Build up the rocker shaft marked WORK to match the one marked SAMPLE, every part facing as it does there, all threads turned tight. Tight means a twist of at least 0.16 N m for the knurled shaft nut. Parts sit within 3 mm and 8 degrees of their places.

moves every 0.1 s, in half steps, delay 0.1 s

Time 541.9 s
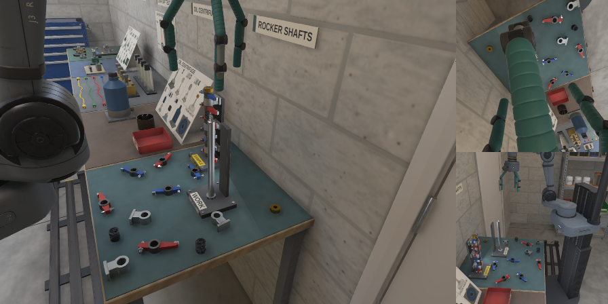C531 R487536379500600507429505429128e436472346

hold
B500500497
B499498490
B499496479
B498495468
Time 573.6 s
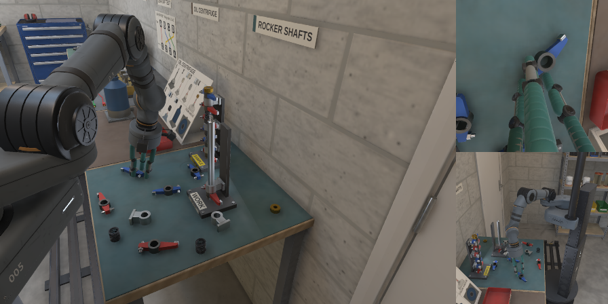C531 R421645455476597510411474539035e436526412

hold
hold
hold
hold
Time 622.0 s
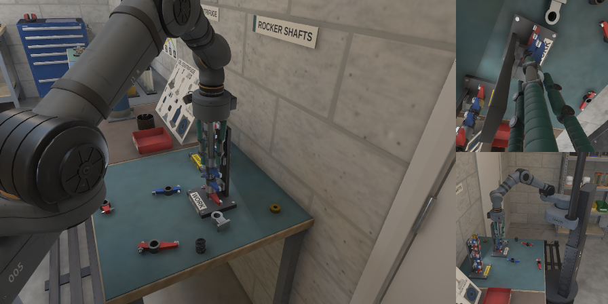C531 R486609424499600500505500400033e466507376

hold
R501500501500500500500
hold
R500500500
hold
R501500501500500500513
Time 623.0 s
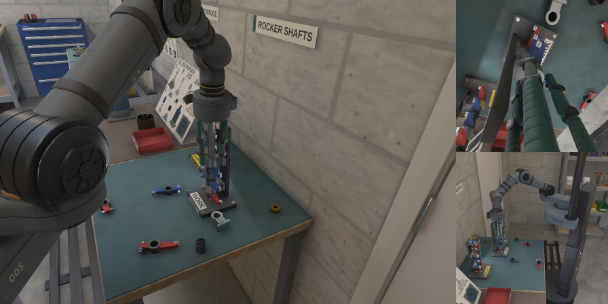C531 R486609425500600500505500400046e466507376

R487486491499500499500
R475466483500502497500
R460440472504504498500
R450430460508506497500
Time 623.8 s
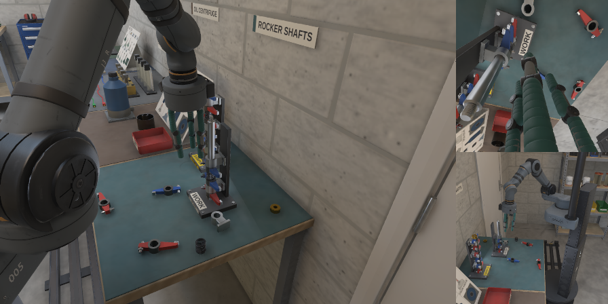C531 R471597412506599510496510401046e455491357

R442556424510528501500
R441564422503528506500
R444568422493528510500
R448566423485526514500
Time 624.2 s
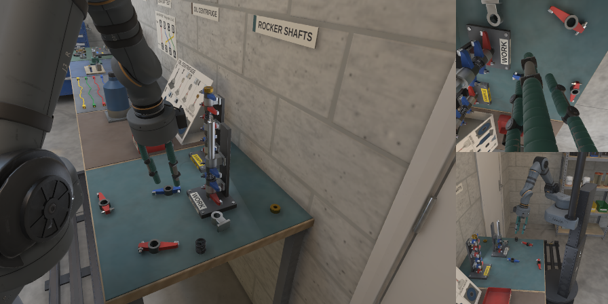C531 R458608395510598517477519405046e446490346

R451566426479524514500
R454560434481520512500
R466544451485512508500
R476530464489508506500
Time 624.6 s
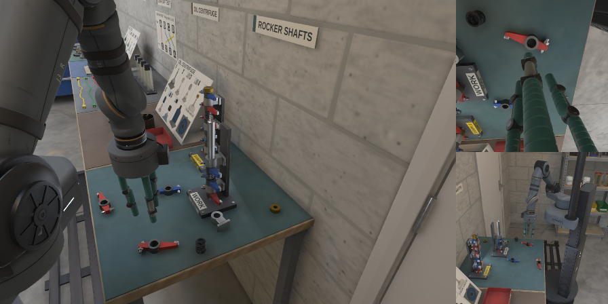C531 R447622379503600504459505409046e443496350

R488514484
hold
hold
R500506500500500500490
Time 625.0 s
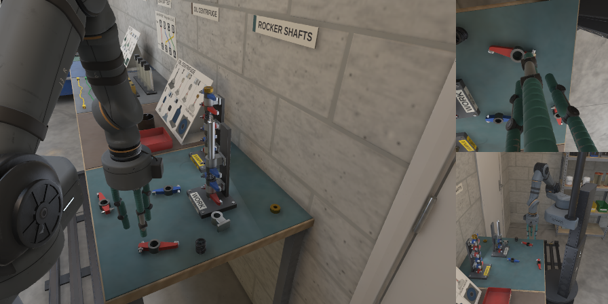C531 R444626374500600500455500410046e442498352

R500538500
R500570500500498500500
R501570501
R501550501
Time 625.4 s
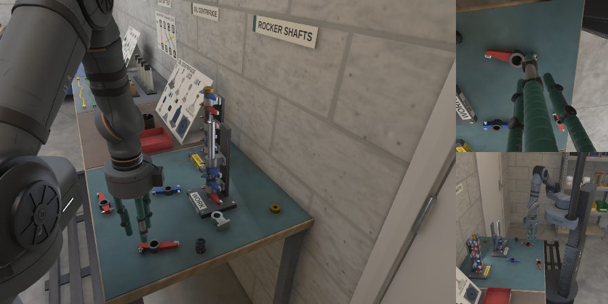C531 R444634374500600499456500410036e443504357

R500538500
R499534499
R500526500
R501516501
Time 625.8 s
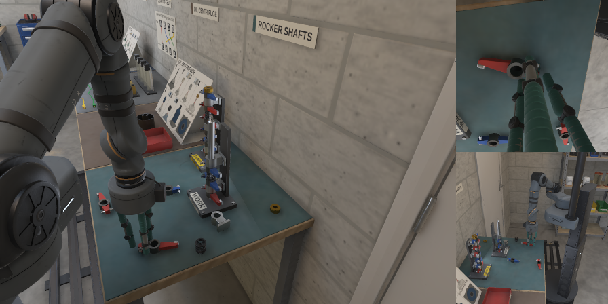C531 R444644374500600499456500410036e443513361

R500506500
hold
R500500500
hold
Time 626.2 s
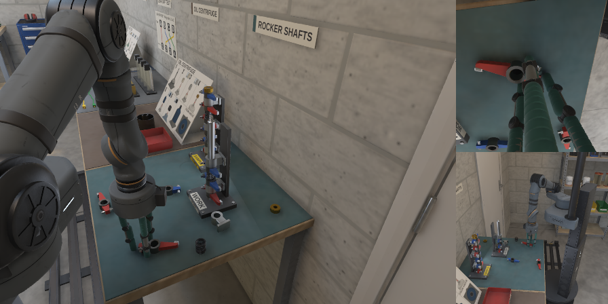C531 R444646375500600500456500410036e443515362

R500500500500500500464
hold
hold
hold
hold
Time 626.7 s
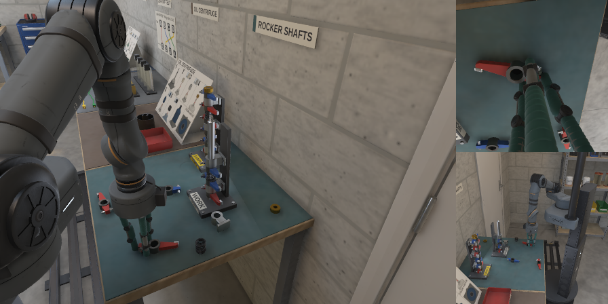C531 R444646375500600500456500410025e443515362

hold
R500496500
R500478500
R502452504500504500500
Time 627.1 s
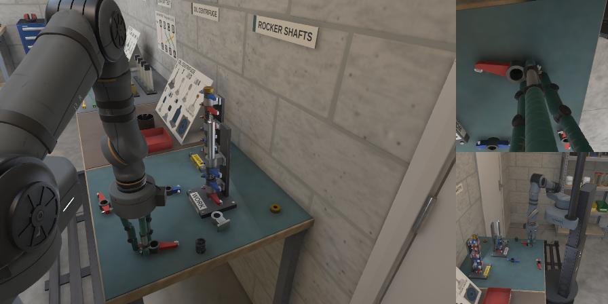C531 R444646374500600500456500410024e443515362

R508424515500514500500
R513402530500524500500
R515396546500532500500
R513398557500538500500
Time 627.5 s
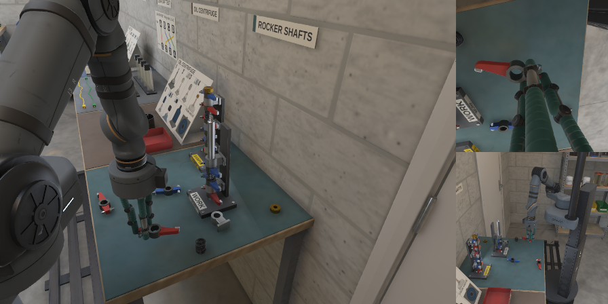C531 R446631378500600500448500415024e444502356

R513402560499542499500
R514402562499544499500
R517406561500544500500
R522406565500546500500
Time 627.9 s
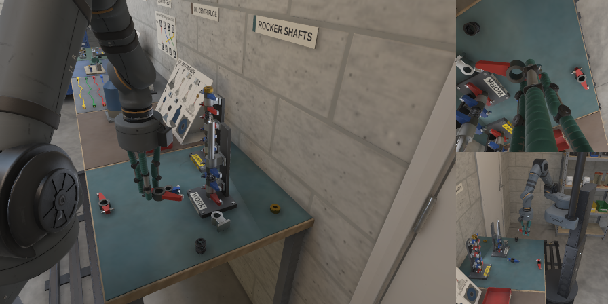C531 R449609390500600499424500435024e446491351

R527410565501546499500
R533414568501544499500
R540420572500544500500
R549426574499544499500
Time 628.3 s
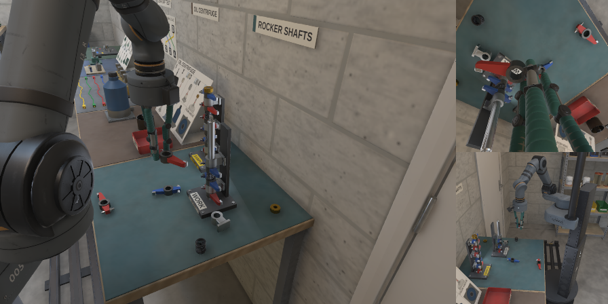C531 R455589404500600500407500465024e449487353

R558432579500540497500
R562440578501536499500
R563448573501528499500
R561460566501520499500
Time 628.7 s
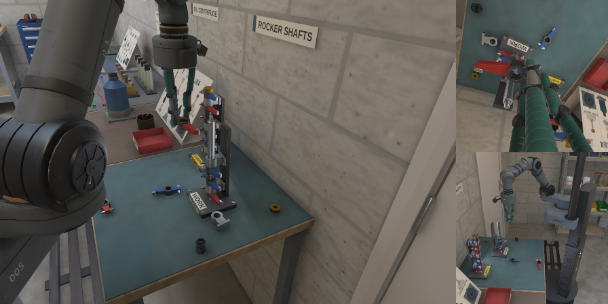C531 R467574421499600499400499495024e454489365

R546474550500512497500
R530484532
R514490515
R504496504
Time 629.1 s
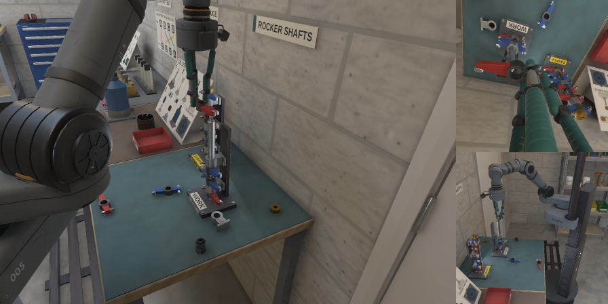C531 R477567432500600499400500505024e458494377

hold
hold
R512508495500502500500
R526514492500504500500
